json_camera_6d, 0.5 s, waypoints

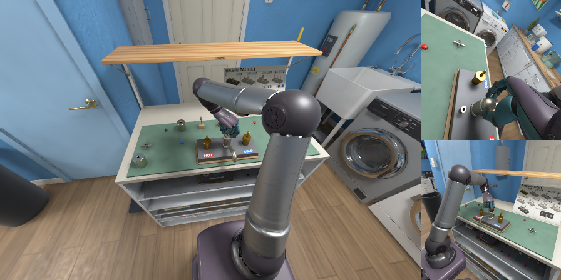R 82 -32 660, 0 69 72, 92 27 -27, 26, tips 16 26 124, 24 67 125, 7 68 125, -10 43 56, -22 42 51. Base. Head -7 46. Camera 580, 0 -70 -72
{"arm": {"position": [0.082, -0.032, 0.660], "rotation": [0.381, -0.668, 0.640, 0.925, 0.272, -0.266], "gripper": 0.026, "thumb": [0.016, 0.026, 0.124], "index": [0.024, 0.067, 0.125], "middle": [0.007, 0.068, 0.125], "ring": [-0.010, 0.043, 0.056], "little": [-0.022, 0.042, 0.051]}, "base": [0.000, 0.000, 0.000], "head": [-0.130, 0.800]}

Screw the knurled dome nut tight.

{"arm": {"position": [0.082, -0.031, 0.659], "rotation": [0.322, -0.681, 0.658, 0.947, 0.232, -0.223], "gripper": 0.041, "thumb": [0.016, 0.018, 0.124], "index": [0.024, 0.074, 0.125], "middle": [0.007, 0.074, 0.125], "ring": [-0.010, 0.042, 0.060], "little": [-0.022, 0.041, 0.054]}, "base": [0.000, 0.000, 0.000], "head": [-0.130, 0.800]}
